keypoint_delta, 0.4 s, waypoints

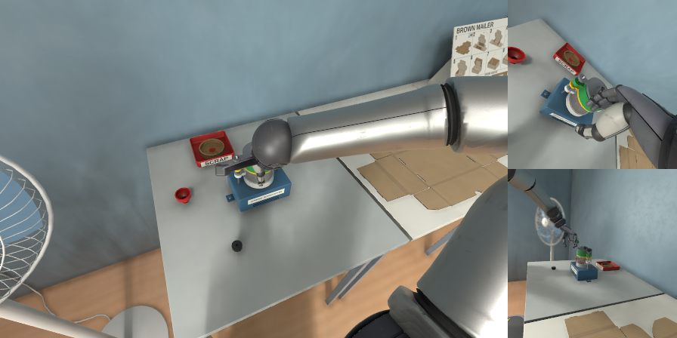R 12 411 359, 1 100 0, -8 0 100, 34, tips 12 16 104, 20 63 105, 5 63 106, -9 34 55. Base. Head -22 48. Camera 581, 0 74 67, 100 0 0

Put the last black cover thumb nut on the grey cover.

R471526445538500529461500472t500500500i500499500m500500500r500500500 B500500500 E501500
